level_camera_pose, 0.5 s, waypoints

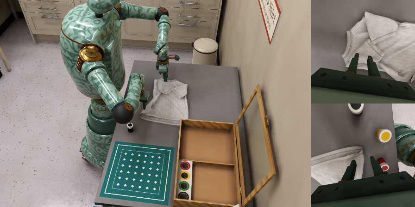R -101 1189 1123, 3 100 9, -96 0 28, 42. L 50 1181 1357, 14 99 -2, -10 0 -99, 26. Base. Camera 1261, -1 72 69, 100 1 0
R475797531503600509404500528042 L513795589514599498490500401026 B500500500

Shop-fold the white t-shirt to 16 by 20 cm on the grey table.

R475811530502600506405500532042 L514811589507600499489499401026
